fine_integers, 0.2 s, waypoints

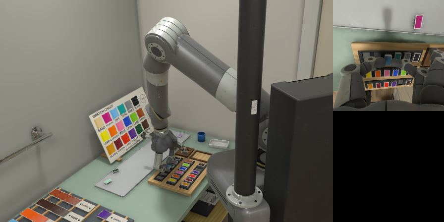R 500 212 43, 9 -8 -99, 68 -72 12, 11, tips 0 -19 158, 30 111 167, 0 16 160, -30 111 167. Base. Camera -659 500 843, 88 -23 -41, -28 -96 -6
50047,21165,4305,28149,11169,796,1110,0,-1889,15812,3034,11063,16741,0,1551,16010,-3034,11067,16744,0,0,0

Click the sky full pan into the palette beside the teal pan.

50052,21150,4108,28162,11163,760,0,0,-1752,15731,3034,11083,16732,0,1205,15859,-3034,11077,16735,-2,1,0
